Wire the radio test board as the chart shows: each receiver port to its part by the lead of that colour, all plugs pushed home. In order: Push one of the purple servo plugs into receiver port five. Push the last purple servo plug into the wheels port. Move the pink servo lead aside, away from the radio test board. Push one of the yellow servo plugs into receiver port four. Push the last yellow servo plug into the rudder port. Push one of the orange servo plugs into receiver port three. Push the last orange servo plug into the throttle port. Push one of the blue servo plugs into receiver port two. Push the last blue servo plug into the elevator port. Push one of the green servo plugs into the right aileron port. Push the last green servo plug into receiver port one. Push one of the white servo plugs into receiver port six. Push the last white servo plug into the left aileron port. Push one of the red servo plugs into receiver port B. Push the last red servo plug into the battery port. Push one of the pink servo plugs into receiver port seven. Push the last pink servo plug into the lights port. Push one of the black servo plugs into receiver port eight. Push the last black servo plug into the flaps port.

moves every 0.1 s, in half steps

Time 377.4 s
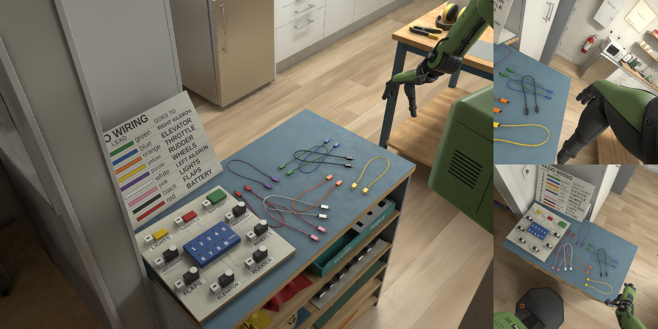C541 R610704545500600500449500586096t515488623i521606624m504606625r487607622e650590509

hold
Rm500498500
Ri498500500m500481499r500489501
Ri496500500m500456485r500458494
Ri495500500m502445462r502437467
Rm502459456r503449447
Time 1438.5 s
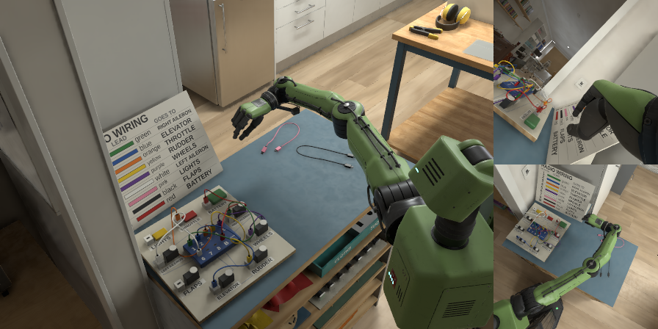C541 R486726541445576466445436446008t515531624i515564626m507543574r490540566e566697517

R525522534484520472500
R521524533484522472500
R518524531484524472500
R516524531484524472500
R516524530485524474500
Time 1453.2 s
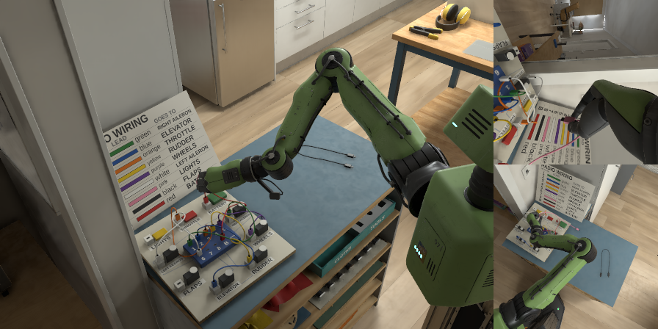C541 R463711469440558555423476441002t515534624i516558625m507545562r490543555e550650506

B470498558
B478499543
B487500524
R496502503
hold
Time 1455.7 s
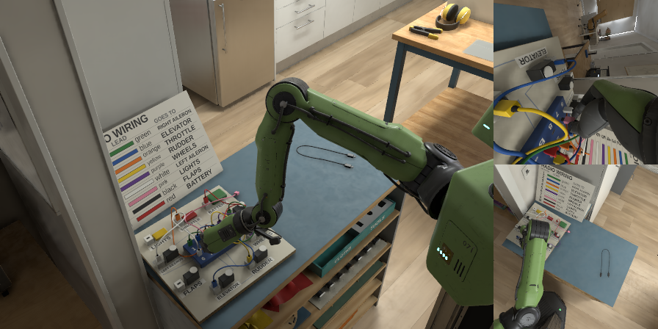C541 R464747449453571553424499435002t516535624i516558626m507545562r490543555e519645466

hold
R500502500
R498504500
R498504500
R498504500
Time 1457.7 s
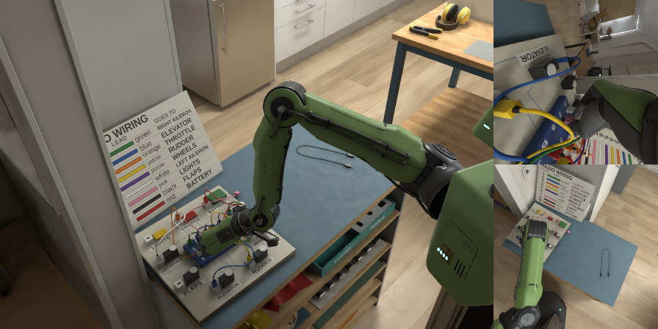C541 R463750450455571554424500435001t515535624i516558625m507545563r490543556e517646464

R504510499502500500500t502516495i503483494
R504512501t503518493i504479491r500500499
R503514504500502498500t503521492i504476490m500500499
R503516504t504524490i505473487
R505518503t504526488i505471485
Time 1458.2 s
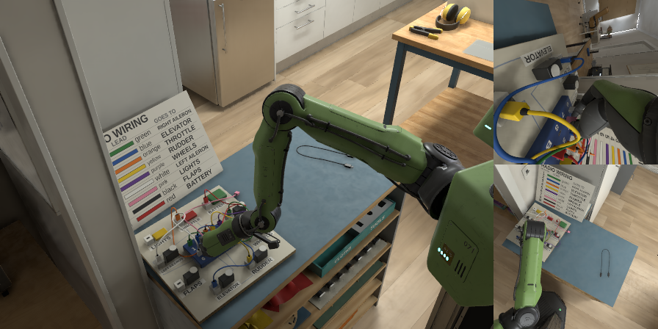C541 R463751450455571555423500436000t513537623i516558626m507545562r490543555e516647462

R505518503502500498500t505527488i505469484
R503512504
hold
hold
R498502502500500500500
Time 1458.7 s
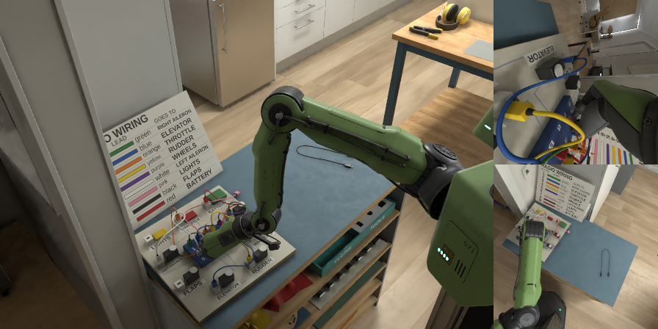C541 R463752450455570555423501436000t513537623i516558626m507545562r490543555e515648461

hold
hold
hold
hold
R500500500500500500500
hold
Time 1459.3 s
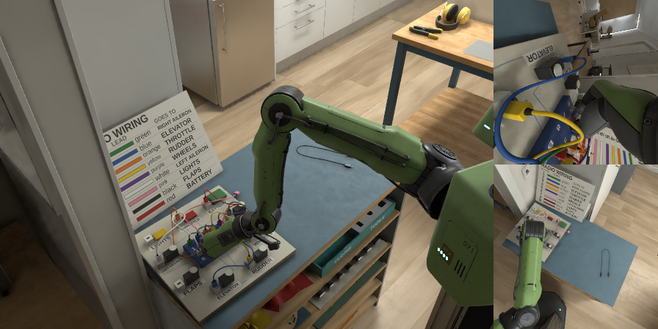C541 R463752450454570555423500436000t514536623i516558626m507545562r490543555e516647461

hold
hold
R500500500
Rt505528487i506469484
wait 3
Rt504523490i505474488m499500502r500500502
Rt502510497i502489496m500497504r500499505
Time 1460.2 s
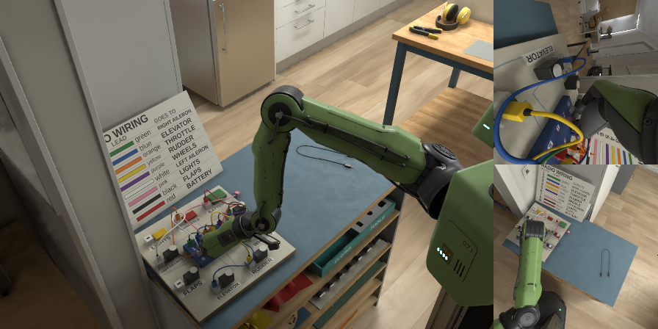C541 R463752450454570555423500436000t514536624i516558626m507545563r490543556e516647461

Rt501498500i500501499m499499509r500496507
Rt501496501i499504500m500499509r500497507
Ri499504500r500499506
Rt501497501
R502498500t500499500i499504500m500500502
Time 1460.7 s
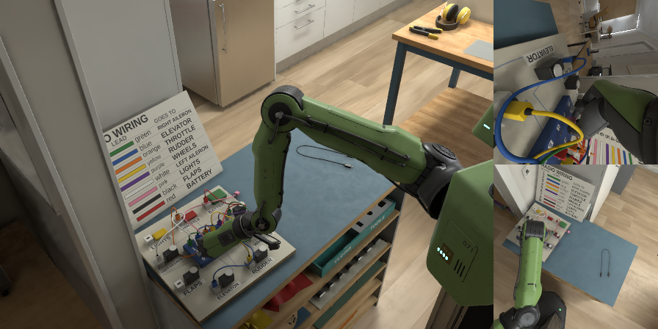C541 R463752450454570555423500436005t515531625i516560625m507543573r490540566e516647461

R504494499500500498500
R507478497498498500500t500501500i499504501
R510462490498496502500
R517450482497496505500i500501500
R520446478497494507500i500498500
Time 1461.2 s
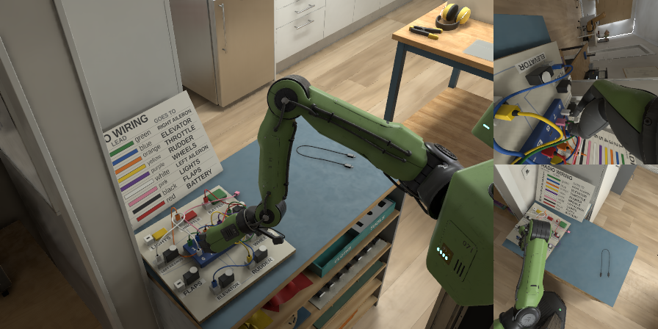C541 R465745448452570553425498434007t515532625i515564626m506543574r490540566e519643467

R515460483
R507482493498498502500
R500498498
R498502498500500500500
hold
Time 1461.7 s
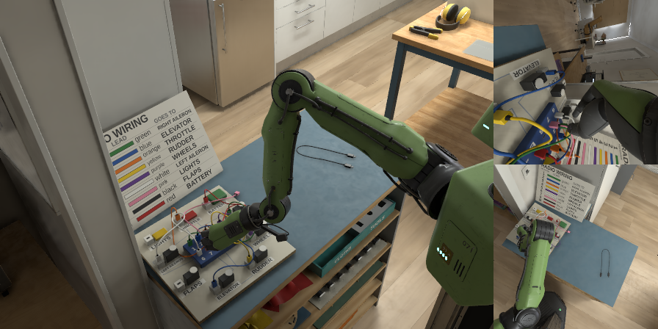C541 R467740445449570551426496433006t515532625i515562626m506543574r490540566e522641470

hold
R502494500
R500486500e500488502
R500476500e498474498
R500464500e497462494
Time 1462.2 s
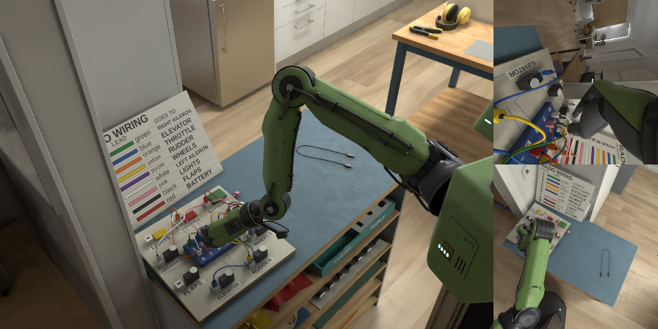C541 R467736446449570551426496433006t515532625i515562626m506543574r490540566e522638470

R502454498e500456500
R502446500e505452507
R500442500e509450513
R500444500e506450509
R500450498e500452500
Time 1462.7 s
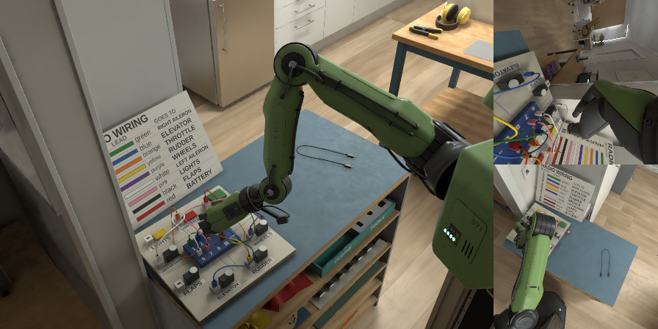C541 R467723446449569550427495432006t515532625i515562626m506543574r490540566e523626472

R500450498e500454500
R500452498e500454500
R500452500e500454500
R500450500e500454502
R500450500e500452502
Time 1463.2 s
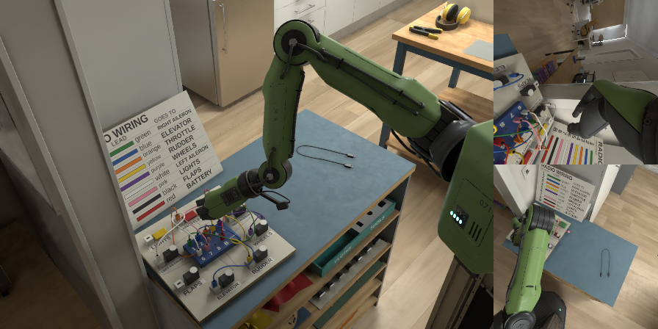C541 R467711446449569551427495432006t515532625i515562626m506543574r490540566e523613472

R500452498e500454498
R502452498e500454498
R500452498e500454500
R500450500e500454502
R500452500e500454500
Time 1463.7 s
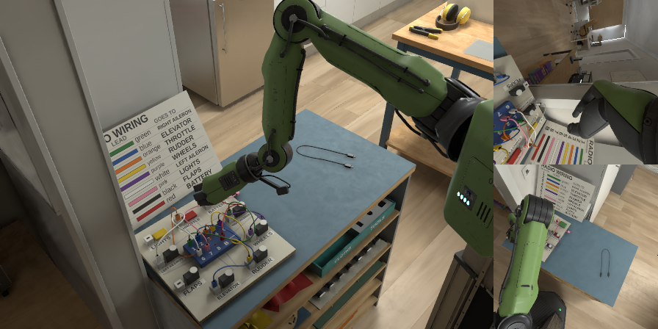C541 R467698446449569551427495432006t515532625i515562626m506543574r490540566e523601472

R500452500e500454498
R500456498e497454494
R500462498e494456489
R500470498e491466487
R500482500e497480494
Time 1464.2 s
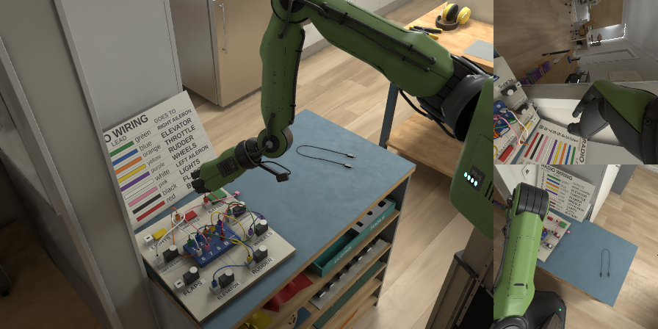C541 R467688445449569551426496433006t515532625i515562626m506543574r490540566e522589470

hold
hold
hold
hold
hold
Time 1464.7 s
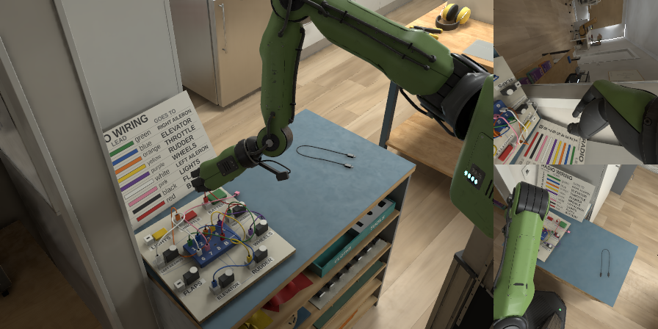C541 R467688446449569551426496433006t515532625i515562626m506543574r490540566e522589470

B497500500
B486500500
B470500500
B457500504
B451499506
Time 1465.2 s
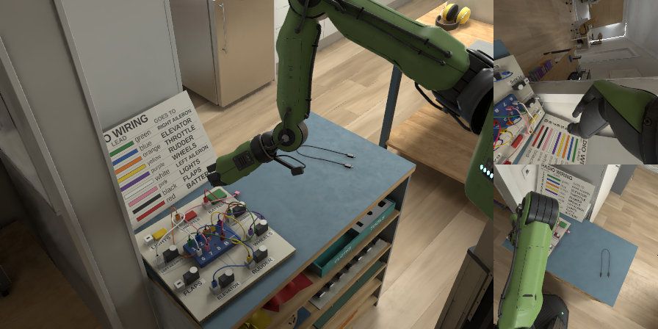C541 R479688452450570552426496433006t515532625i515562626m506543574r490540566e532589475

B453499505
B464499503
B481499502
hold
hold
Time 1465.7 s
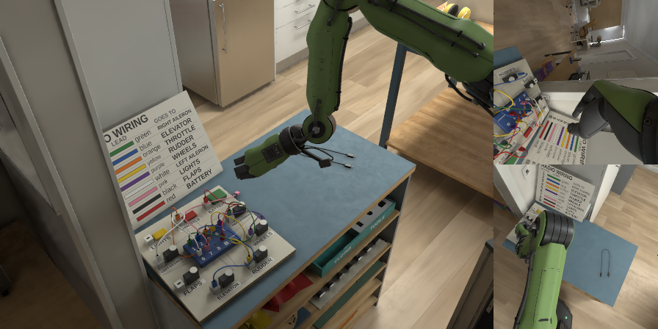C541 R491687454449569551427496432006t515532625i515562626m506543574r490540566e546589479

hold
hold
hold
hold
hold
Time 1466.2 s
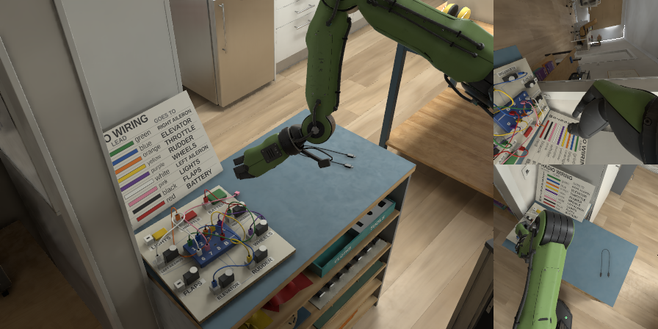C541 R491687455449569551426496433006t515532625i515562626m506543574r490540566e545589479

hold
hold
hold
R500506533491508496500t500498500i500501500 B500500500
R495518566480516492500
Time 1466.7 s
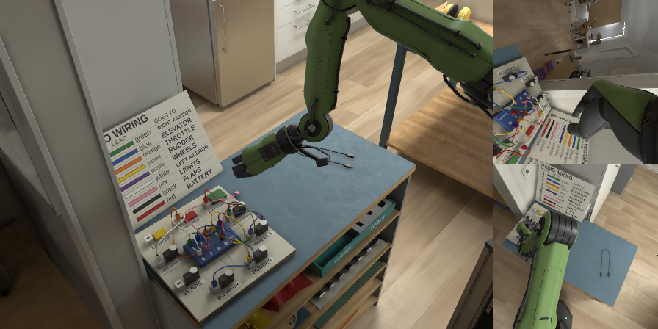C541 R490689458453572550424495436007t515531625i515562626m506543574r490540566e547590482

R492526587472518491500
R493532589468516492500
R494532585467516496500
R492530575468518502500
R492526565471520510500
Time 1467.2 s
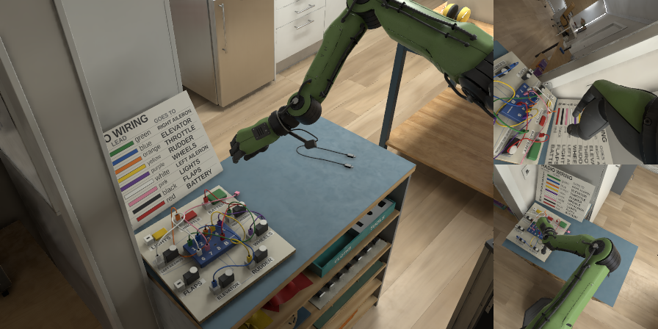C541 R489697479462586534415481452008t515530625i515563626m506543574r490540566e568610511

R491524559476524513500
R492526553478528514500
R489528549482530514500
R488532545486534511500
R487534539487534509500
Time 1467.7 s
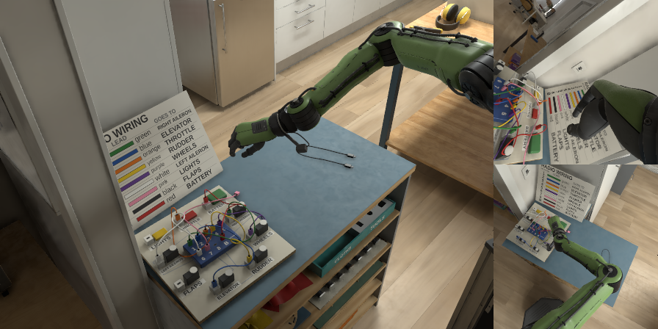C541 R487705493461587530408465480008t515530625i515563626m506543574r490540566e586639517

R488538535489536506500
R485544536490536502500
R483554538491536498500
R481562538491536496500
R479572541490534492500
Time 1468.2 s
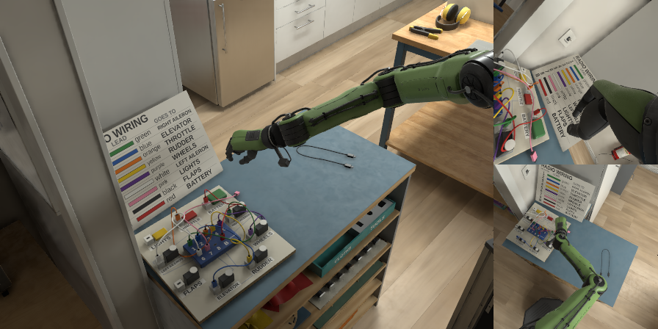C541 R484717501470590533407465509008t515530625i515563626m506543574r490540566e590665507

R480580545490532490500
R484588546489530488500
R488590545491524485500
R495586540493518487500
R503576534494514489500
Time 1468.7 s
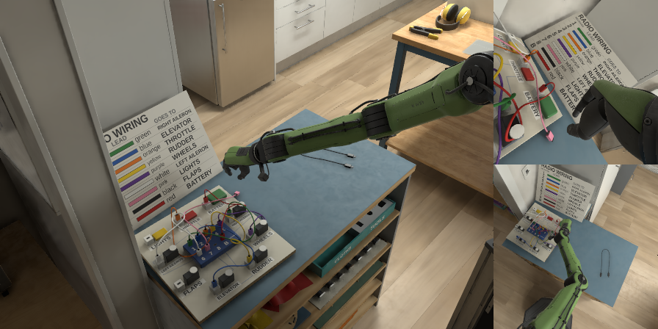C541 R481741511488595529408478534008t515530625i515563626m506543574r490540566e581678490

R507562525494512491500
R509546517495508493500
R506524509
hold
R500498502
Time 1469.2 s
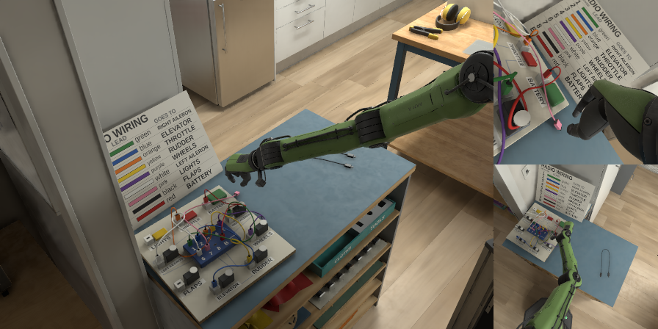C541 R483751514495596526410484540008t515530625i515563626m506543574r490540566e575680484

hold
hold
hold
R497510494500500498500
R494524489497500496500
R491530485495498497500
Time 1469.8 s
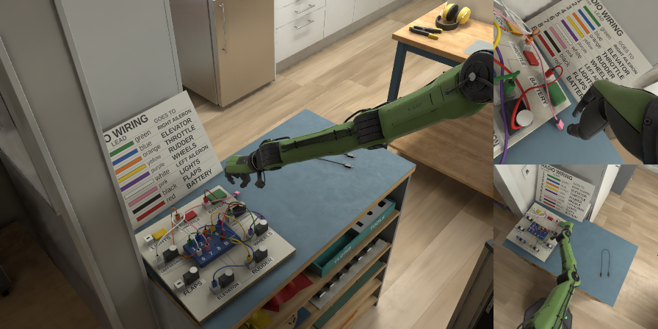C541 R482753513496597525409486540008t515530625i515563626m506543574r490540566e573680481

R493530487495498497500
R497526493
R500522498
R500518502498500498500
R500512500
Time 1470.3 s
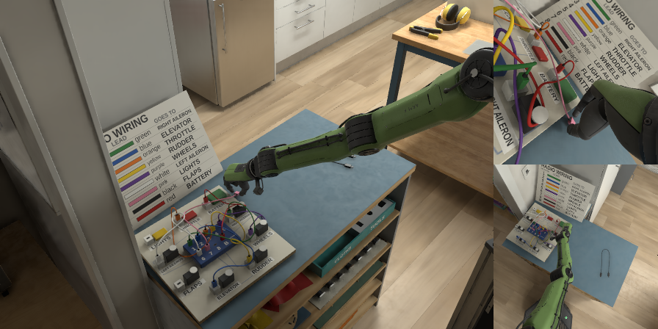C541 R482760512497597523409488539008t515530625i515563626m506543574r490540566e567679476

R500506500
R502502500500498500500
hold
hold
Rt500506500i500494500
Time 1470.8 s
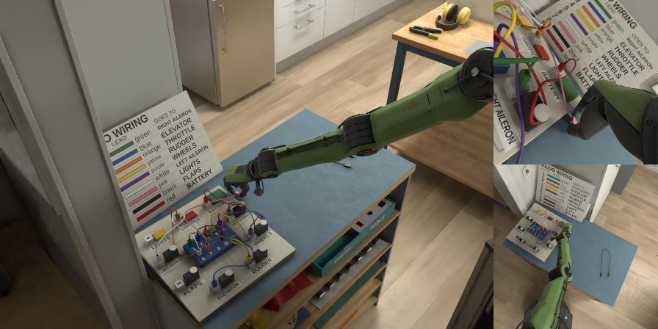C541 R482761512497597523409488539008t515530625i515563626m506543574r490540566e566679475

hold
Rt500506500i501493500
Rt501502499i501496499
Rt501507498i502492497m500500499r500500499
Rt501511496i502488495m500500497r500500497
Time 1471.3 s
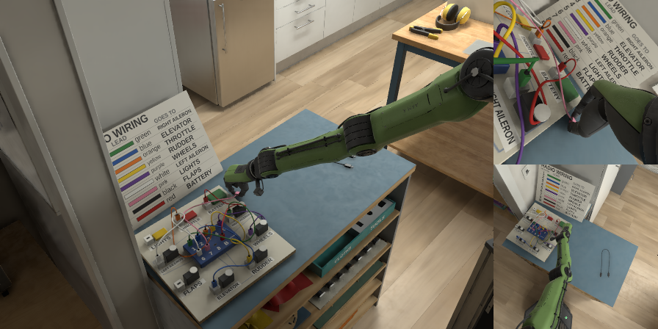C541 R482761512497597523409488539002t515533625i516558626m506543574r490540566e566679475

Rt501513496
Rm500500497r500500497
R500498500m500500497r500500497
R500492500500500500500m500500497
R500486500m500500497r500500497
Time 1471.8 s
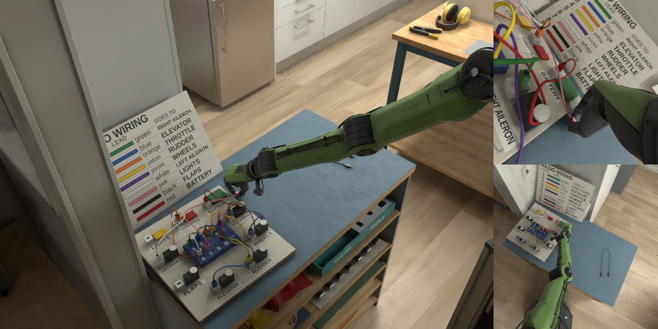C541 R481760512497597523409488539001t515534625i516557625m507544569r490540561e567679475

R500476498502502502500
R499466494502502502500m500500497r500501497
R500460492502502502500
R500462490502502502500m500500497r500501498
R501474494502500502500
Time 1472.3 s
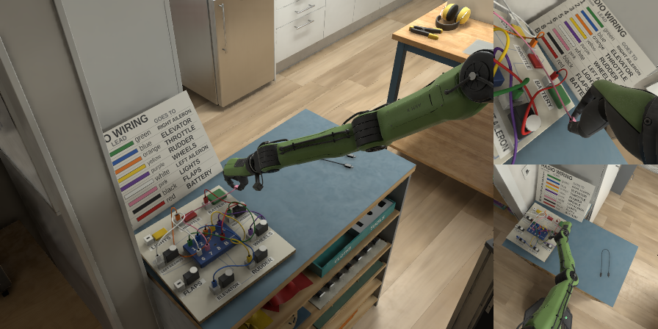C541 R481753511496597525409486540001t515534625i516557625m507544566r490541558e573680481

Rm500501498r500501499
hold
hold
Rm500501499r499501499
hold
R500500498
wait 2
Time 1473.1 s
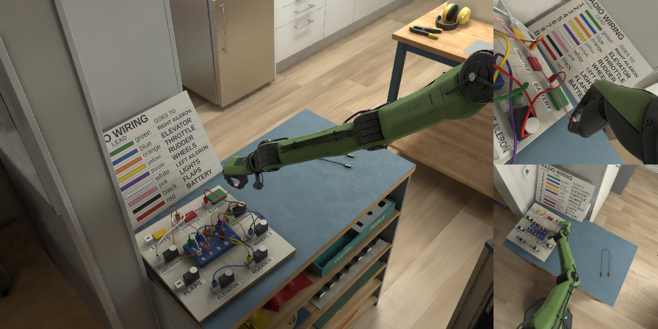C541 R481751510496597525409486540002t515534625i516557625m507546563r489543556e574680482

hold
R506472499504506497500
R514440497505512495500
R520414496509516494500
R527404495511516496500
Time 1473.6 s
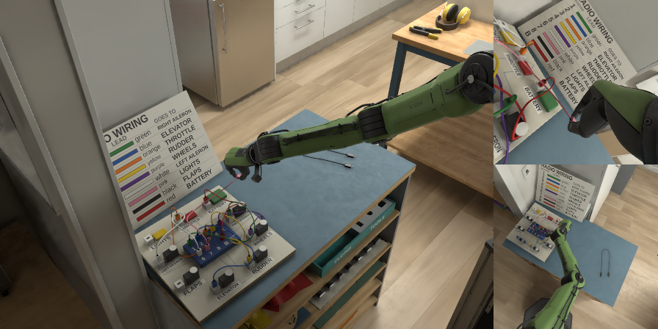C541 R484738510501595530413486547002t515534625i516557625m507546563r489543556e577679487

R531398492513514495500
R535398489514514497500
R540400484514512497500
R545406479514510497500
R553414467514508497500
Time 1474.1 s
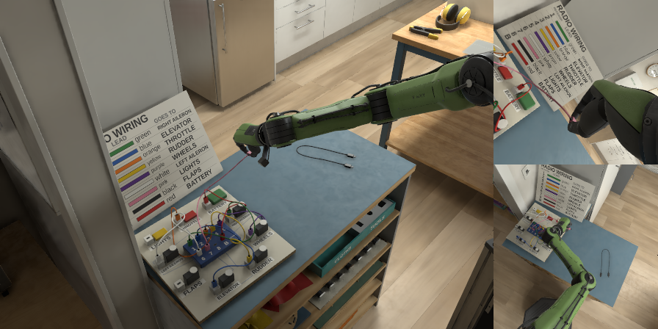C541 R495713506506591541418481553002t515534625i516557625m507546563r489543556e582672498

R561422456510508498500
R568438442506506499500
R571456433500504498500
R571478425494502499500
R570498421486504501500
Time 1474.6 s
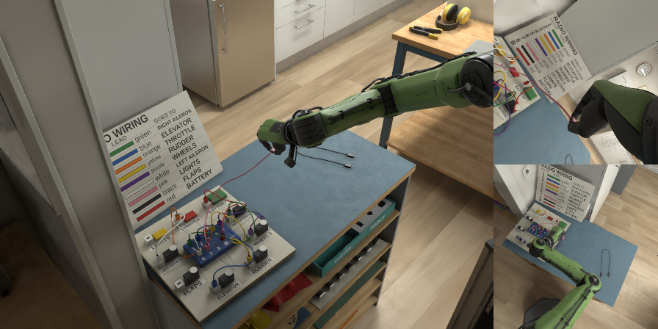C541 R512701490506591541419480556002t515534625i516557625m507546563r489543556e587670502

R566518420478506500500
R560534421473508499500
R552548421469512500500
R545556426467516498500
R536562434469520496500
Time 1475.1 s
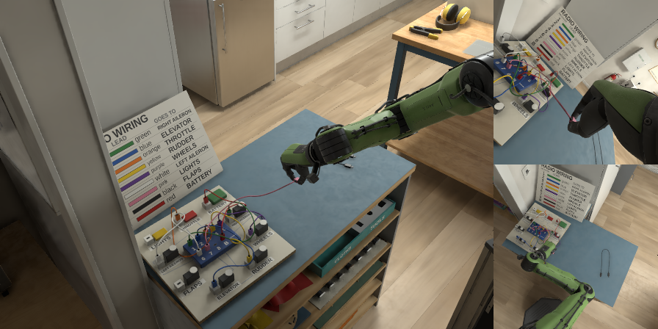C541 R526712470509598517426495567002t515534625i516557625m507546563r489543556e594681493

R527564442471524496500
R519566450475526495500
R516566454476528492500
R510566459480532490500
R507564464484534489500
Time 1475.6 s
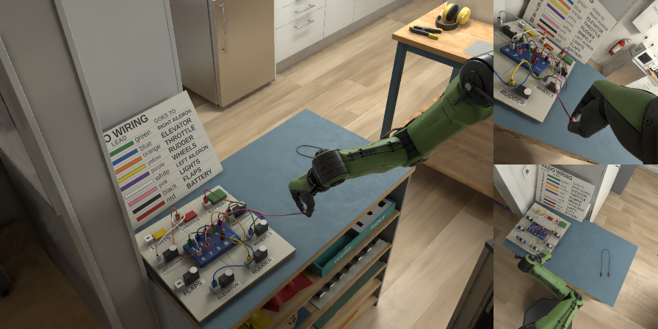C541 R530729457516598493446515583002t515534625i516557625m507546563r489543556e599692479

R503564471488534488500
R498564478490534490500
R493562487494534489500
R493558493498536488500
R491554496500536488500
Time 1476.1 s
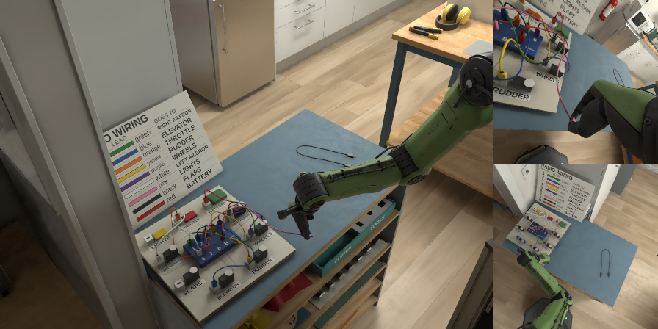C541 R530745452523595481476525594002t515534625i516557625m507546563r489543556e595697467

R489552498502536487500
R490544500504534489500
R494536499504530489500
R496520501503518493500
R498508500
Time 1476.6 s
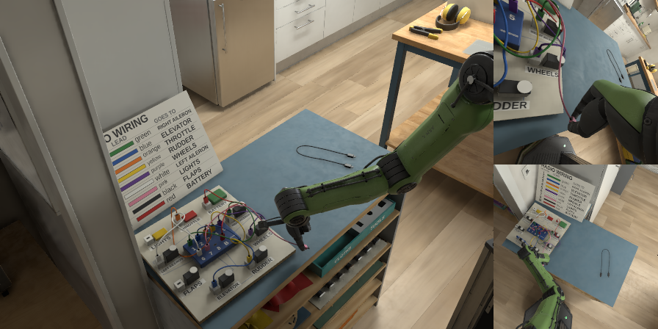C541 R528754452526594477501524597002t515534625i516557625m507546563r489543556e587696459

hold
hold
hold
hold
R498502498504514499500
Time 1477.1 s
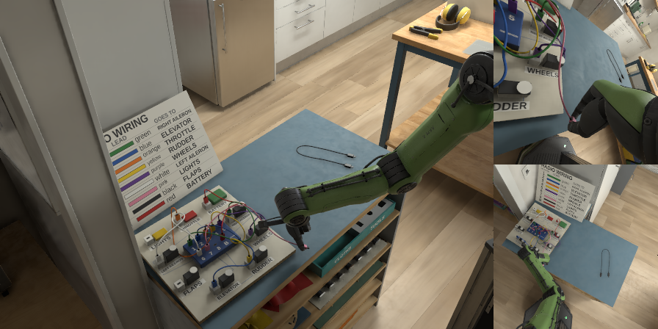C541 R528754452525594477501524597002t515534625i516557625m507546563r489543556e587696459

R497506496507528497500
R495508493509534496500
R495508493509534496500
R497508493510534498500
R497508493511534502500
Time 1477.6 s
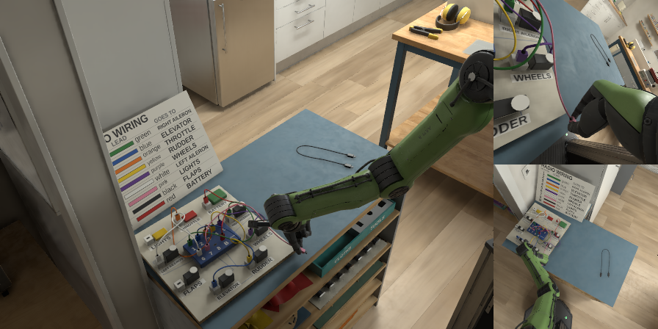C541 R526756451522595477528516595002t515534625i516557625m507546563r489543556e581695454

R498508492511534506500
R497508493511532506500
R495512495509526494500
R494516499505518485500
R496518501504510487500
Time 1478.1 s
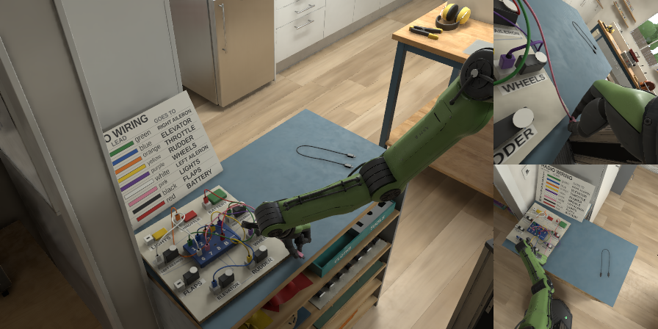C541 R525759449519596481551507586002t515534625i516557625m507546563r489543556e574692449

R500514500
R502508500
R502502500500500500500t502513496i501490497
hold
hold
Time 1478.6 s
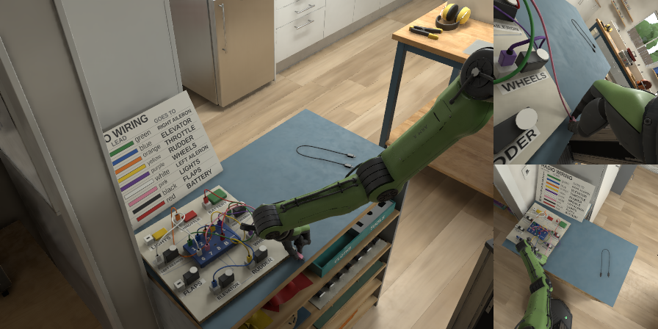C541 R525761449520596481553506585002t515535624i516558626m507546563r489543556e572691448

hold
Rt501509497i501491497
Rt500503499i500497499
Rt500499500i500501500
Rt500498500i500502500
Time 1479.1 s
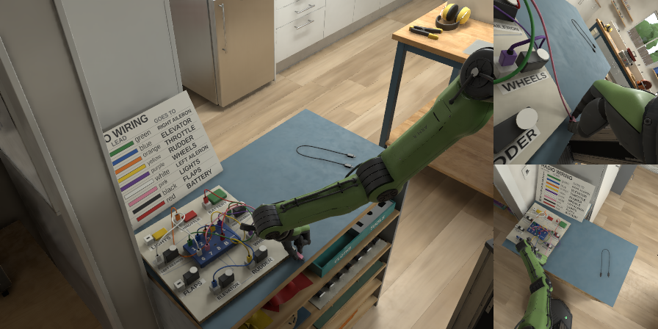C541 R525761449520596480553506585003t515534624i516559626m507546563r489543556e572691448

Rt500497500i500503500
Rt500496500i499504500
Rt500495500i499505500m500498504r500498504
Rt500497500m500499504r500499505
Ri500501499m500500505r501499505
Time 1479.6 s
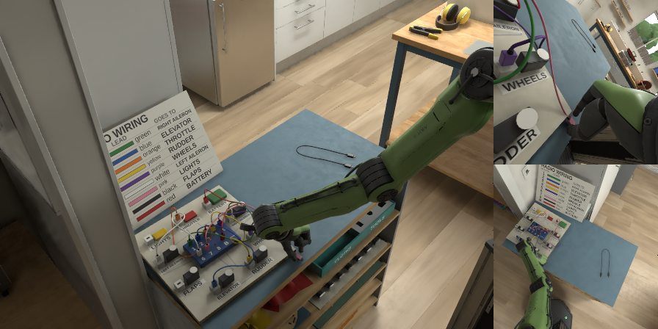C541 R525761449520596481553506585011t515529624i515565626m507544566r489542559e572691448

Rm500500503r501499506
Rm500498505
R500492500500498502500m499498504r500499504
R500484500499496506500m499500505
R504478501499490516500m500500502
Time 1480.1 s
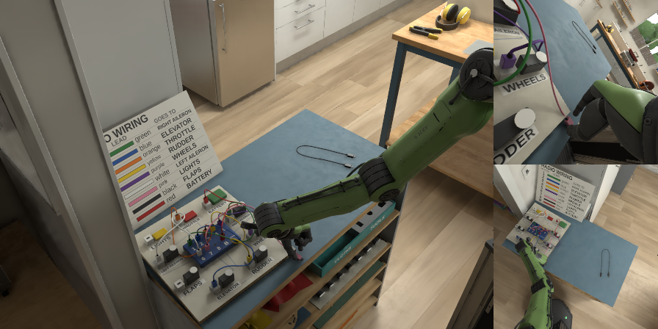C541 R525759449518597481551508586010t515529624i515565625m506543573r490540565e573692449

R506472501497486525500m500501502
R508464500498486531500
R506458499498488531500
R504472499498492521500
R500488498
